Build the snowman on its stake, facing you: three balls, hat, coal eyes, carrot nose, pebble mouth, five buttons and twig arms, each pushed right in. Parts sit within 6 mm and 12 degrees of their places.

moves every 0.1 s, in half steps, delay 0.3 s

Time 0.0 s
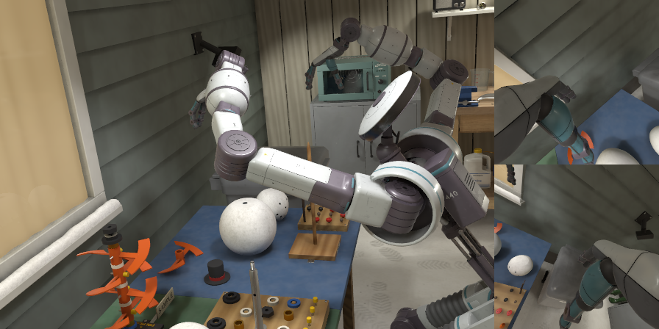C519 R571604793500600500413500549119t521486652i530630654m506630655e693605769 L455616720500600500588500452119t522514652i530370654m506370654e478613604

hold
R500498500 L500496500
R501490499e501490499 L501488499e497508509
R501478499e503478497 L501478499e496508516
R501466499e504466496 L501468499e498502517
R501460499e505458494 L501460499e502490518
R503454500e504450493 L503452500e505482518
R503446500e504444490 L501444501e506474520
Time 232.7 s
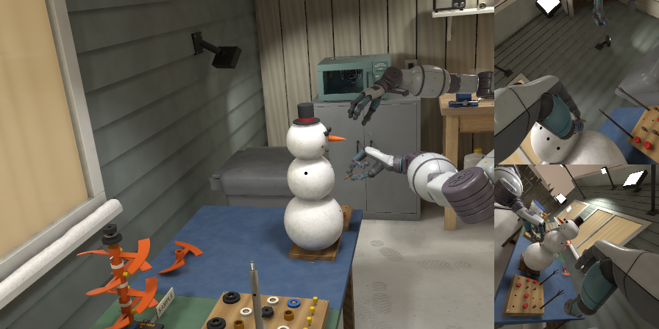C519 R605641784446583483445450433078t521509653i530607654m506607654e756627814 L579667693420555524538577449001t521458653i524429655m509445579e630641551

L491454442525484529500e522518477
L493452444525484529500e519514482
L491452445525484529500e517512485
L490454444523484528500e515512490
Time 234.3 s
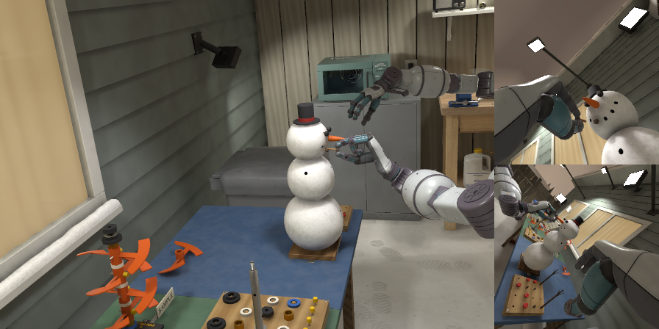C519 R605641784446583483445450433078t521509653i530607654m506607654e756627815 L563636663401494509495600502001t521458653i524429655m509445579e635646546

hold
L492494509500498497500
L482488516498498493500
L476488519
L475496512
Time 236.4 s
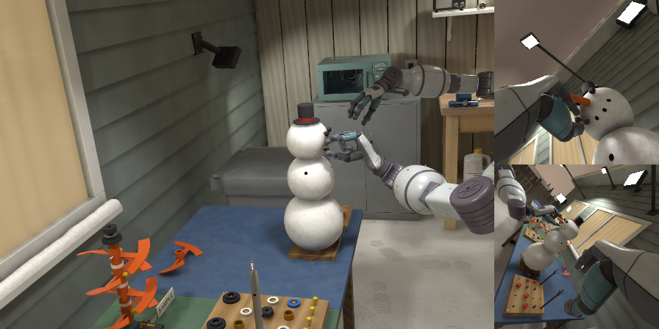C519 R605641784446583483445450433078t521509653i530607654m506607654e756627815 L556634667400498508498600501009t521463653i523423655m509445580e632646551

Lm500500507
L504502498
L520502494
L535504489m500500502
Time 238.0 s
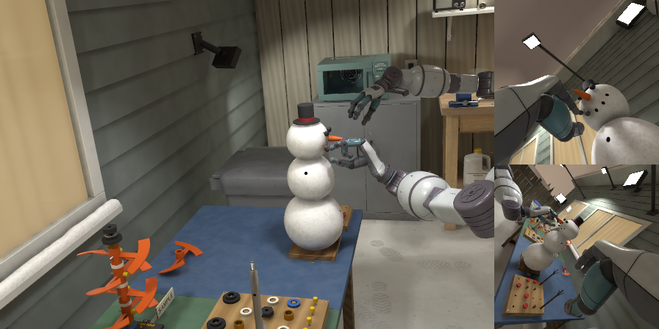C519 R605641784446583483445450433078t521509653i530607654m506607654e756627814 L558640665400498508498600501009t521463653i523421655m509446593e634648550

hold
Lt501501500i500499500
L517504500500500497500
L545510502496502493500t500501500
L557524518490504485500e508504488
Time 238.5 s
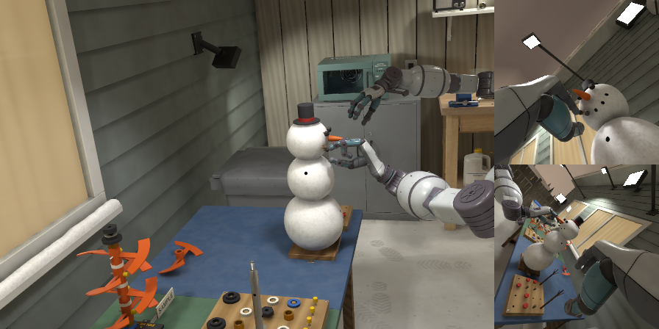C519 R605641784446583483445450433078t521509653i530607654m506607654e756627814 L558640665400498508498600501009t521463653i523421655m509446593e634648550

L547536544485508475500e499502504
L530546564481510468500e492504520
L523550571478510465500e489506526
L523552571478512465500e487504529
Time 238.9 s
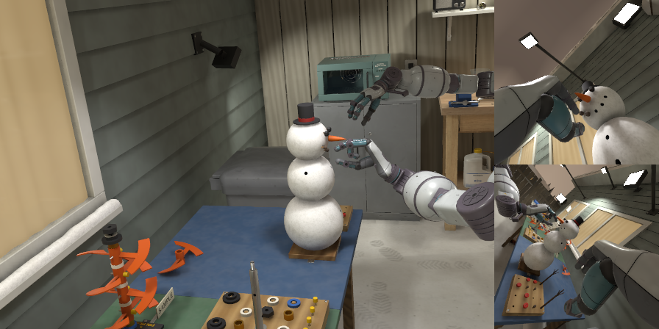C519 R605641783446583483445450433078t521509653i530607654m506607654e756627814 L566644667401505510505600496010t521464653i523420655m509446593e635649548

L525550570479512467500e487502532
L525548570479512467500e484502537
L523548569478512465500e483500542
L523552569478512465500e480500544
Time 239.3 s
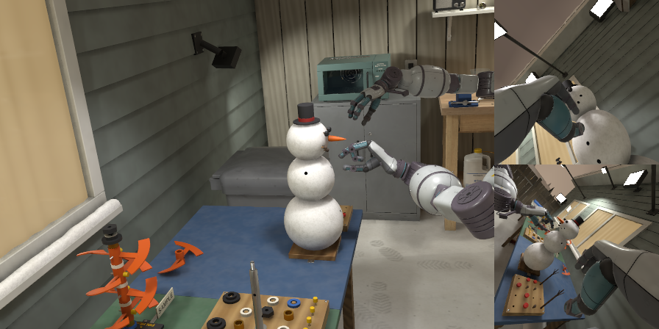C519 R605641784446583483445450433078t521509653i530607654m506607654e756627815 L571655682406530514527594481010t521464653i523420655m509446593e633650555

L522548570478510465500e479496549
L519552570479512464500e476496554
L512552569479512464500e476492554
L505554565479512464500e476488554
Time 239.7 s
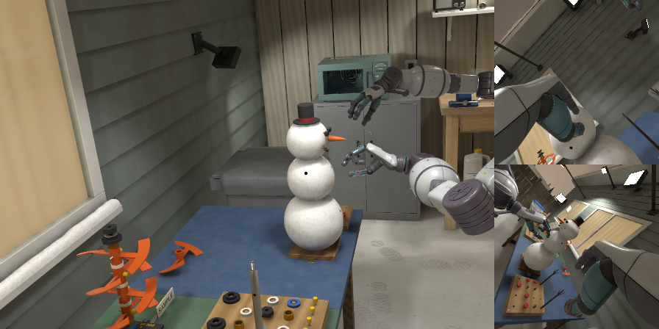C519 R605641784446583483445450433078t521509653i530607654m506607654e756627814 L577666696416553514545582465010t521464653i523420655m509446593e629650564

L498550564479510467500e476482557
L489554561479510467500
L480558559479512464500
L469556556479512464500
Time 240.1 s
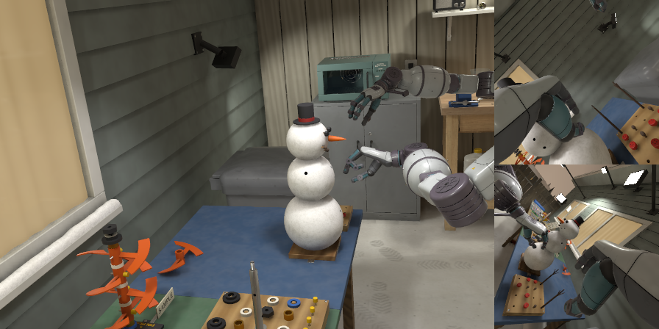C519 R605640784446583483445450433078t521509653i530607654m506607654e756627815 L579678709432573510560562450010t521464653i523420655m509446593e625648576

L461556553481512465500e475470564
L455558551479510467500e477468569
L448560550479510467500e479468574
L445562550481510465500e485470582
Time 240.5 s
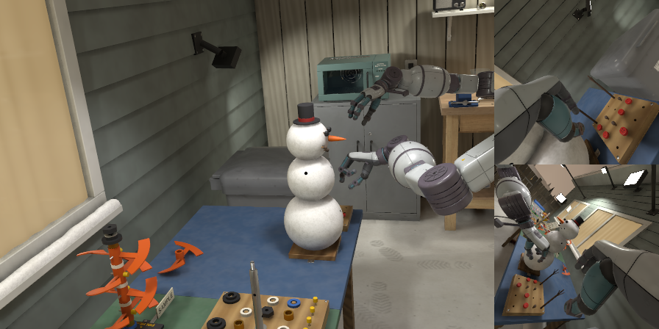C519 R605641784446583483445450433078t521509653i530607654m506607654e756627815 L576690721452588502568538437010t521464653i523420655m509446593e620644589

L443568548481512465500
L454566537485510472500
L472560521492504485500
L489548506497502494500
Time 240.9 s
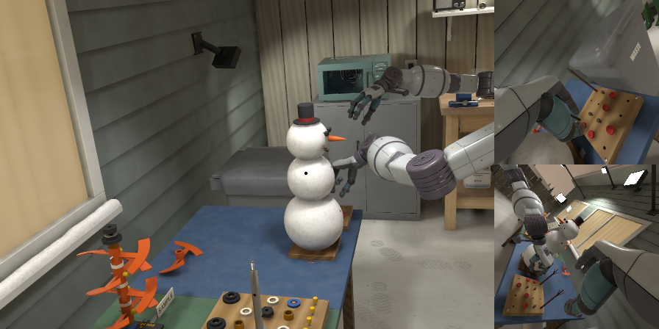C519 R605641784446583483445450433078t521509653i530607654m506607654e756627814 L567703731474596491569512429010t521464653i523420655m509446593e617638606

L497532500
L497516497
L499510499
hold
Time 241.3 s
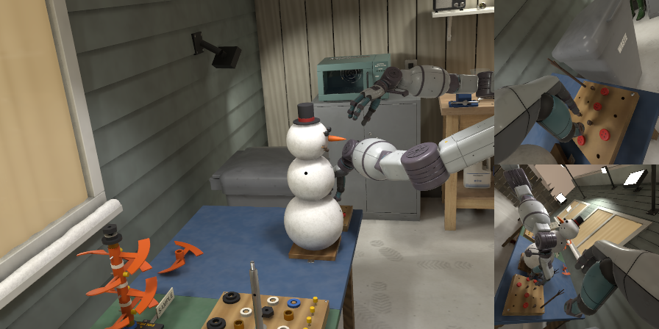C519 R605641784446583483445450433078t521509653i530607654m506607654e756627814 L562714735484598485567500426010t521464653i523420655m509446593e619640613

hold
hold
hold
L503520500
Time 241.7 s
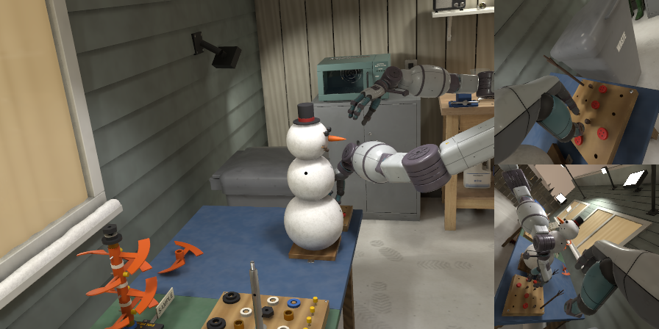C519 R605641784446583483445450433078t521509653i530607654m506607654e756627814 L562716735483598486567501426010t521464653i523420655m509446593e619641614

L504542501499498499500e506514511
L504552501e509516514
L500540503
L500520503
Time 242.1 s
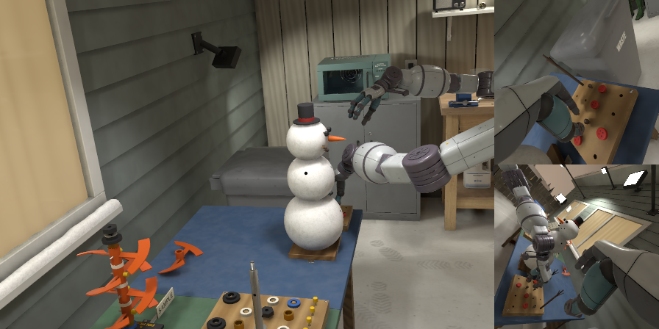C519 R605641783446583483445450433078t521509653i530607654m506607654e756627814 L562720734484598485567500426010t521464653i523420655m509446593e620642614

hold
L501500499
Lt500499500i500502500
Lt500496500i500505500
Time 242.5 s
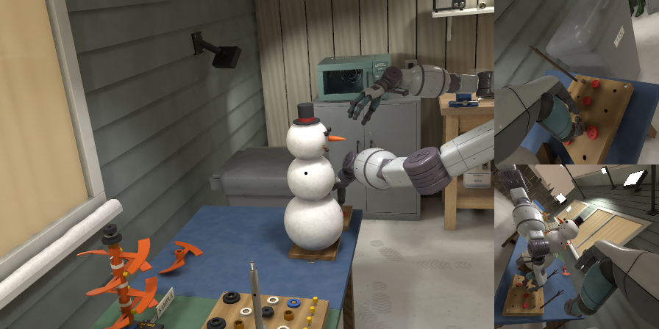C519 R605641784446583483445450433078t521509653i530607654m506607654e756627814 L563726735484598485568500426010t521464653i523420655m509446593e621644616

hold
Lt500496500i501505500
Lt500497500i501505500
Lt500497500i501505500
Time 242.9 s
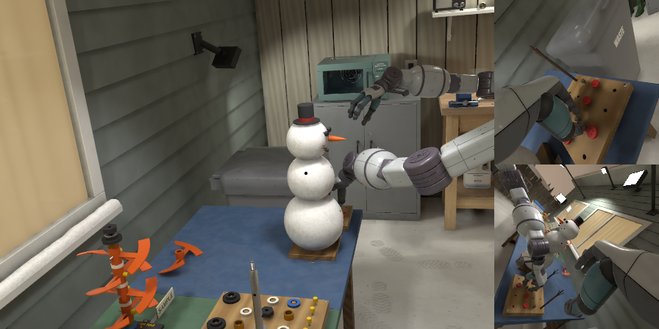C519 R605641784446583483445450433078t521509653i530607654m506607654e756627814 L562725735484598485568500426006t521461653i524424655m509446593e621644616

Lt500497500i500505500
Lt500499500i500502499
Lt500496499i500505498m500500498
Lt501493498i502508497m500501496
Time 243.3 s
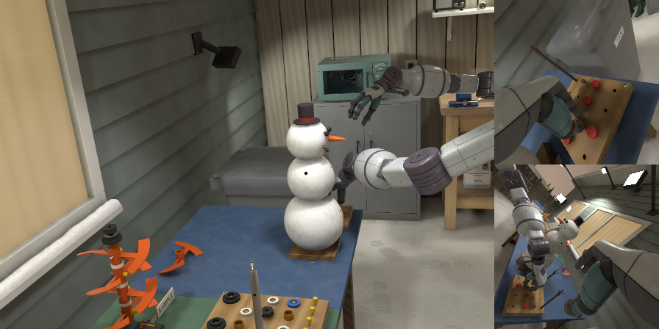C519 R605641784446583483445450433078t521509653i530607654m506607654e756627814 L562725735484598485568500426002t521459653i524428656m509446593e621644616

L500496500
L500468500t501492498i502509498m500500496
L501438499500502506500i501509497m500500496
L508418494500504517500t501492498m500500496
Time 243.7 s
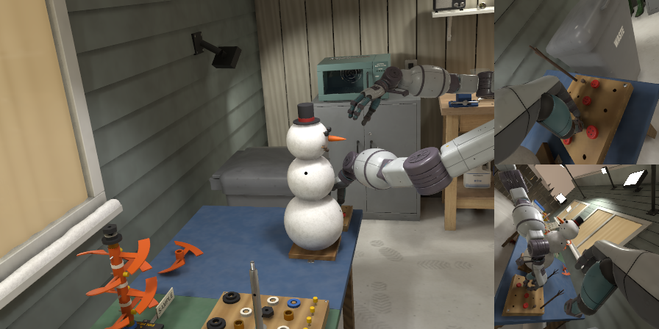C519 R605641784446583483445450433078t521509653i530607654m506607654e756627814 L562725735484598485568500426000t522458653i525429655m509447590e621644616

L521422487501508528500t501491498m500500496e483476454
L535428475501508537500m500500496e487482441
L544432465501508540500m500500496
L553440459500508538500
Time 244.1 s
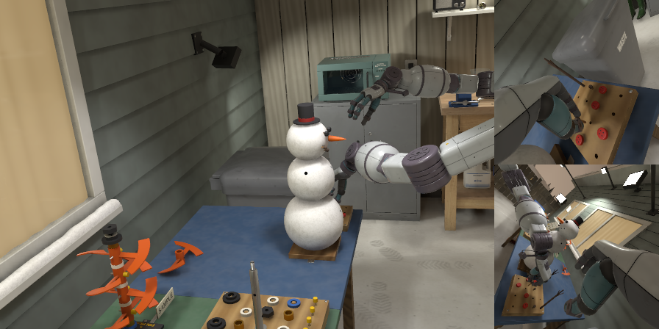C519 R605641784446583483445450433078t521509653i530607654m506607654e756627814 L564711734473595486565507424000t521458653i525430655m509446585e618640610

L552442456500510538500m500499497
L551444455500510538500e500498439
L547444453501508540500e501496441
L541444451501508540500m500499498e503494445
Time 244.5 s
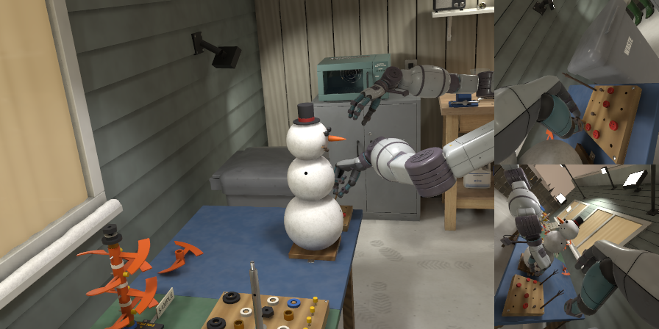C519 R605641784446583483445450433078t521509653i530607654m506607654e756627814 L572697726448585490555525421000t521458653i524429655m509446581e617639596

L534444450501508540500e504494443
L528444447500508538500e505492442
L522448444500508538500e508492439
L515446440500508541500e509486435
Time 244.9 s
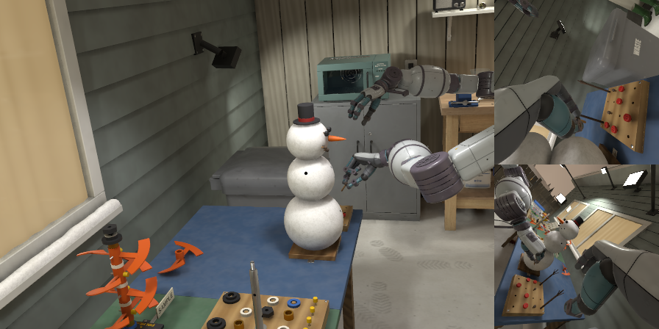C519 R605640784446583483445450433078t521509653i530607654m506607654e756627815 L580685717426567495542540418000t521458653i524429655m509445579e618638584

L510448437500508541500e511484433
L504448438501508540500e514484430
L498448435501508540500e515480426
L494448434501508540500e518478426
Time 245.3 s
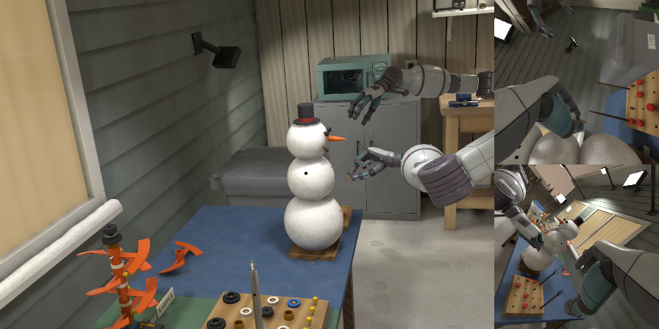C519 R605641784446583483445450433078t521509653i530607654m506607654e756627814 L583673705411545501524549416000t521458653i524429655m509444578e619635571

L490450432500508541500e519476424
L490448432500508541500e522474424
L490448432501508540500e525472427
L490446432501508540500e526472429
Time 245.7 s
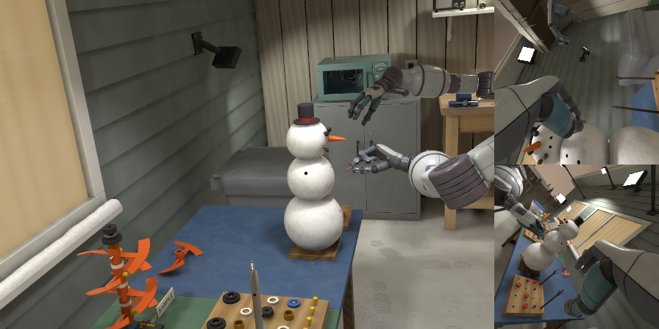C519 R605641784446583483445450433078t521509653i530607654m506607654e756627814 L582660693402520507505554416000t521458653i524429655m509444578e623631556

L488448434501510540500e526470431
L477452437501510540500e525470438
L466452446501508537500e520470453
L457466470501504525500e508478480
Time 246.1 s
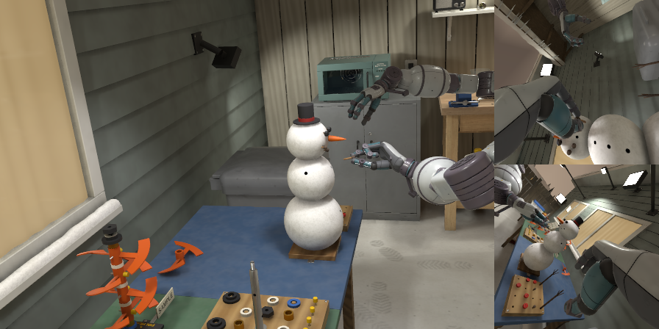C519 R605641784446583483445450433078t521509653i530607654m506607654e756627814 L580649679401493513485553417000t521458653i524429655m509444578e628625542

L456488494500502511500e496490502
L462496508
L473500508
L486498503
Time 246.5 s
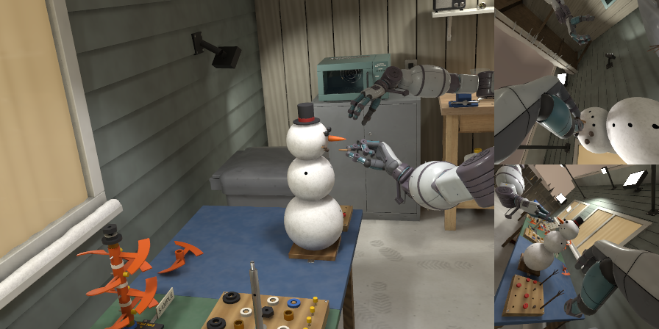C519 R605640783446583483445450433078t521509653i530607654m506607654e756627814 L572641673405475517472550418000t521458653i524429655m509444578e630620536

Lt502491497
L499502499
hold
hold
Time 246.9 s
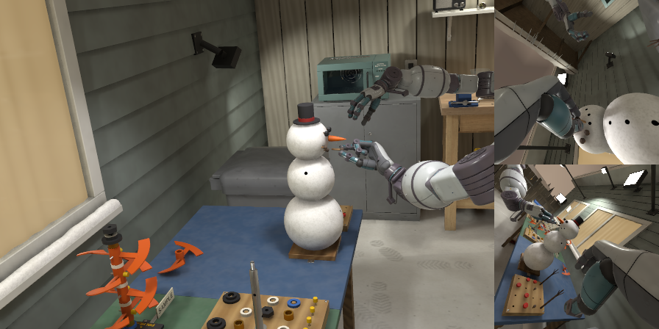C519 R605641784446583483445450433078t521509653i530607654m506607654e756627815 L569641674405475517472550418000t521457653i524429655m509444578e629620537

hold
hold
L490498505500502500500
L479498508499504499500
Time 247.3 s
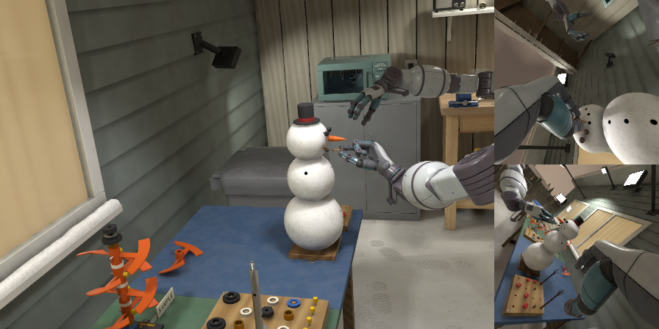C519 R605641784446583483445450433078t521509653i530607654m506607654e756627815 L569641674405475517472550418000t521457653i524429655m509444578e629620537

L475496509
L476498508499502499500
L478500506
L478498506e492492509
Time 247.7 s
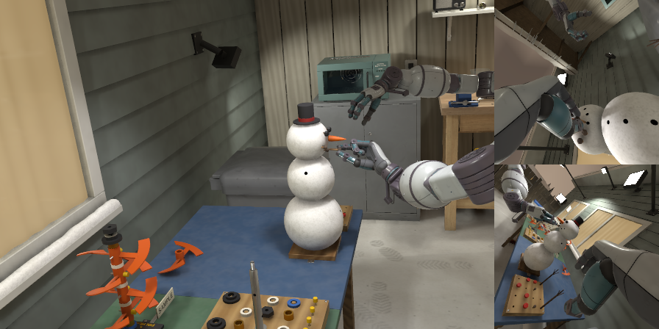C519 R605641784446583483445450433078t521509653i530607654m506607654e756627815 L565640675405476519471550418000t521457653i524429655m509444578e628620538

L480498506
L482498508
L487500505
L493500502t502494498i501506498
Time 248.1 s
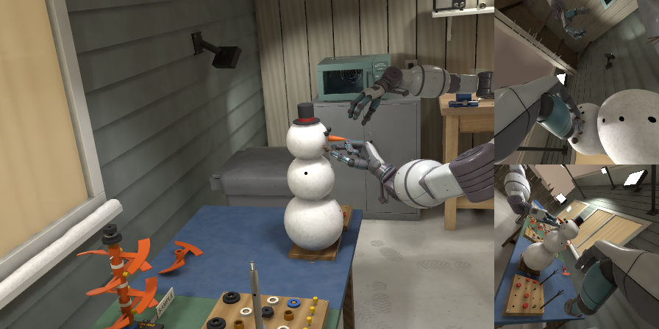C519 R605641784446583483445450433078t521509653i530607654m506607654e756627815 L561640676405476519471550418000t521457653i524429655m509444578e627619540

Lt500498499i500502499
Lt500501500i500499500
hold
Lt500501500i500499500
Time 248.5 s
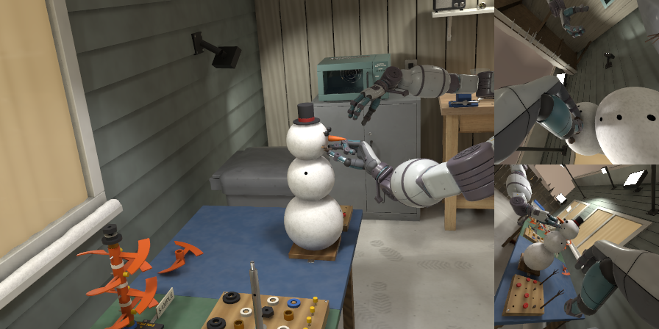C519 R605641784446583483445450433078t521509653i530607654m506607654e756627815 L559640677405476519471550418001t522458653i524429655m509444578e626619541

Lt500501500
Lt500503500i499497500
Lt500504500i499496500
Lm500500502
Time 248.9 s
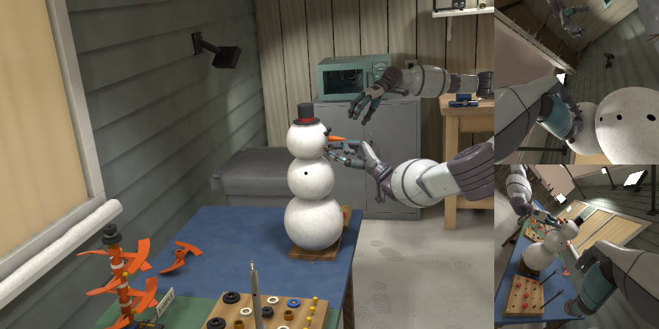C519 R605641784446583483445450433078t521509653i530607654m506607654e756627815 L559640677405476519471550418003t521459653i524427655m509444578e626619541

Lt500501500i500496500m500501506
Lm500501505
L500502500m500501509
Lm500500506
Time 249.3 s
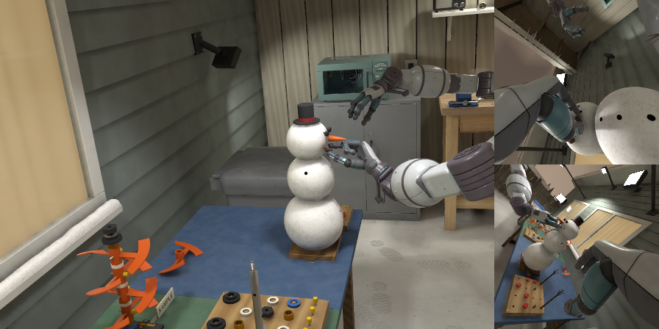C519 R605641784446583483445450433078t521509653i530607654m506607654e756627815 L559640677405476519471550418009t521463653i524423655m509445580e626619541

L500502500
L503502500m499500503
L521502495m499500503
L536502488
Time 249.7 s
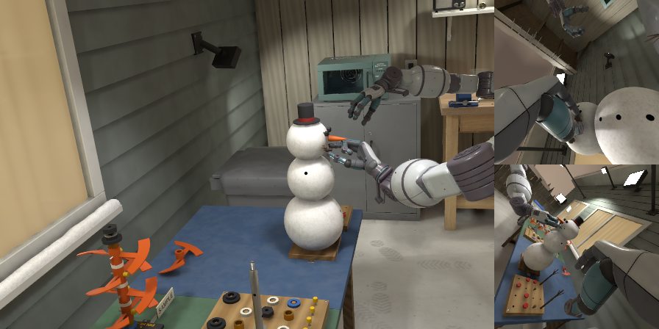C519 R605641784446583483445450433078t521509653i530607654m506607654e756627815 L559640677405476519471550418009t521462653i524421655m509446589e626619541

L529506478m500500503
L508510471m500500502e511494480
L494512472
L489510479
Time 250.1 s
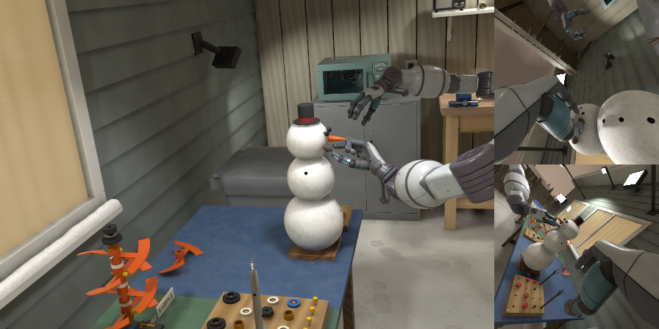C519 R605641784446583483445450433078t521509653i530607654m506607654e756627815 L564641675405476519471550418009t521462653i524421655m508446592e628620538

L488508489
L489502497
L490496502
L492498503
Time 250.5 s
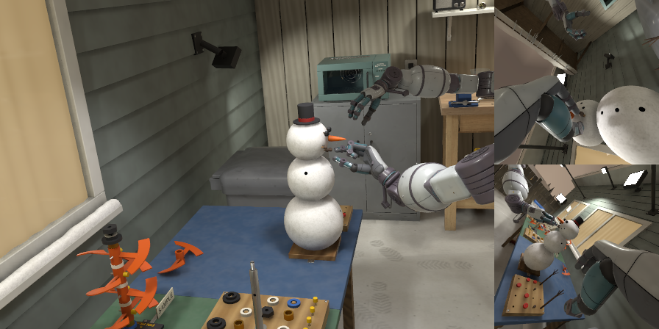C519 R605641784446583483445450433078t521509653i530607654m506607654e756627815 L563643670405476519471550418009t521462653i524421655m508446593e629619535

L493498502
hold
hold
hold
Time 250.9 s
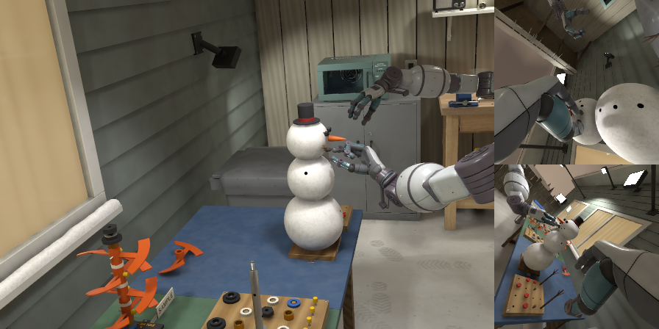C519 R605641784446583483445450433078t521509653i530607654m506607654e756627815 L561643671405476519471550418009t521462653i524421655m508446593e629619536

L531508502500500494500t500501501i499499500
L555518508500498486500e505508494
L559534531499494475500e496516516
L538542555498490468500e481524543
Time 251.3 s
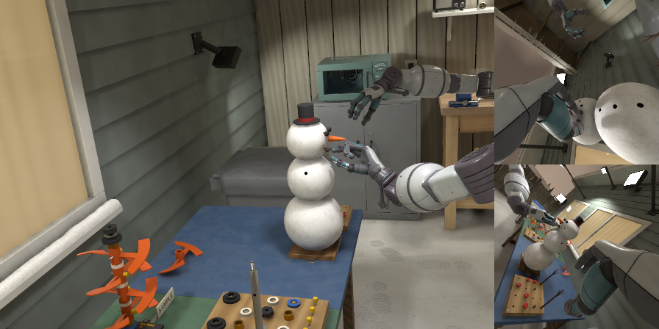C519 R605641784446583483445450433078t521509653i530607654m506607654e756627815 L562643671405477519472550418009t521463653i524421655m508446593e629619536

L528550573497490462500e473530560
L525560576497490459500e472532567
L523556574497490459500e471530572
L525550573499490460500e472526576
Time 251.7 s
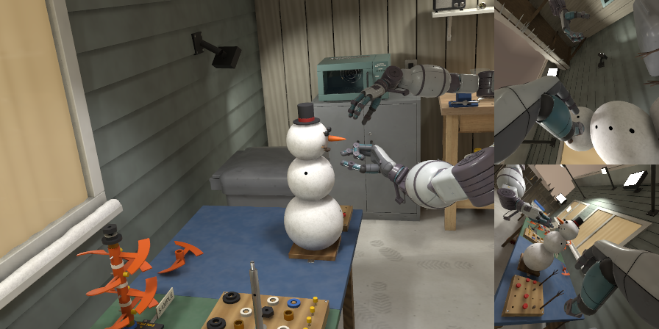C519 R605640783446583483445450433078t521509653i530607654m506607654e756627814 L571652680401498514487553417010t521463654i523420655m508446593e627623542

L526556571499490458500e475528579
L523552571499490458500e477526580
L520552572497490459500e480522580
L513556570497490459500e482520580
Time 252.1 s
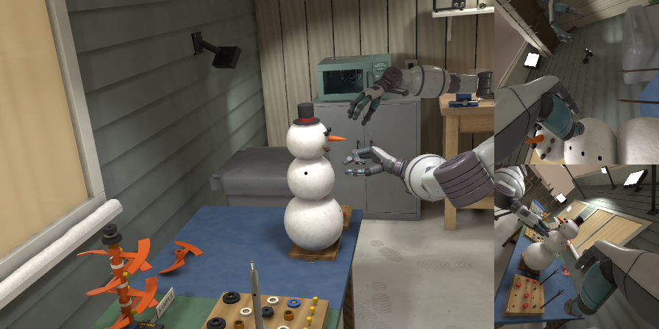C519 R605641783446583483445450433078t521509653i530607654m506607654e756627814 L576665694404526507508553416010t521463654i523420655m508446593e622629557

L502550568499490460500e485514577
L493552565499492458500e487510573
L483552561499492458500e488508568
L472548559497490459500e489502567
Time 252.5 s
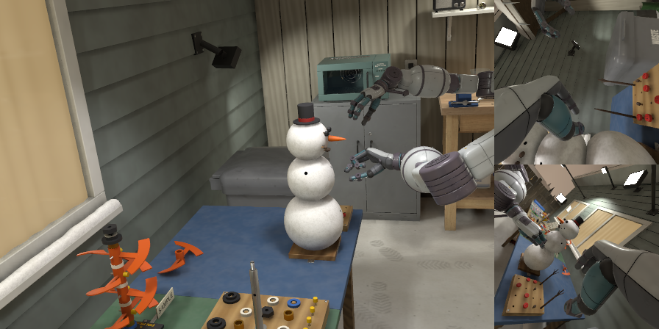C519 R605640784446583483445450433078t521509653i530607654m506607654e756627814 L579676708414551500528547416010t521463654i523420655m508446593e618634574

L461548556499490460500e491498565
L449548554499490460500e492494564
L441550551500492459500e493494562
L432548549500492459500e493492565
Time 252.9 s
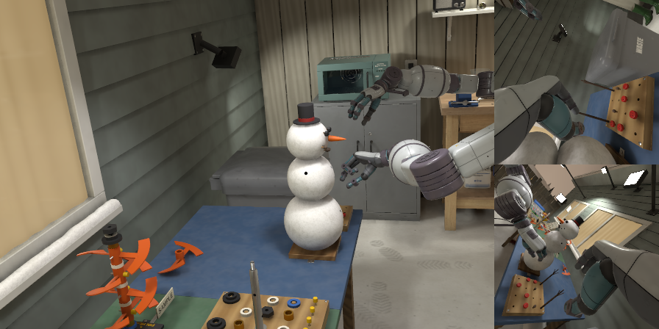C519 R605640784446583483445450433078t521509653i530607654m506607654e756627815 L575688720432573493546535418010t521463654i523420655m508446593e616635588

L428548547500490459500e495490572
L426548546499490460500
L424550546499492460500
L428556542499492463500
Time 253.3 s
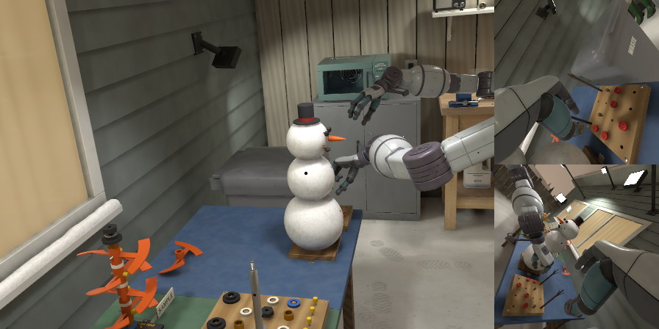C519 R605641784446583483445450433078t521509653i530607654m506607654e756627815 L563699730456589488559519422010t521463654i523420655m508446593e615633602

L448556528499494475500
L474552513501496487500
L490540502
L496526499
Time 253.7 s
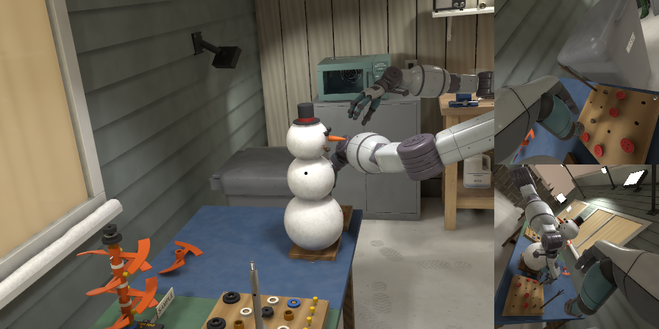C519 R605641784446583483445450433078t521509653i530607654m506607654e756627815 L551710738481597485567502425010t521463654i523420655m508446593e617633620

L497512500e502498504
L500508500500500500500e500496503
L499502501
hold
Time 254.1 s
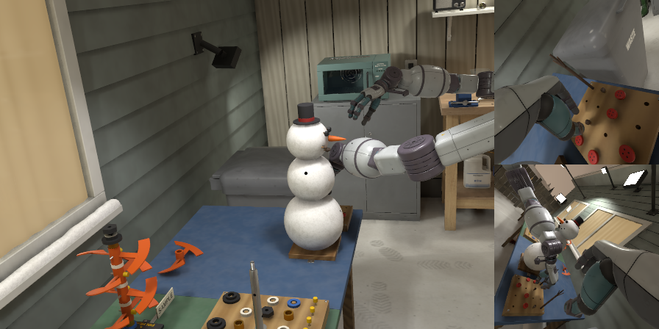C519 R605640783446583483445450433078t521509653i530607654m506607654e756627814 L550716738483597485567501426010t521463654i523420655m508446593e618636623

hold
hold
hold
L501522499
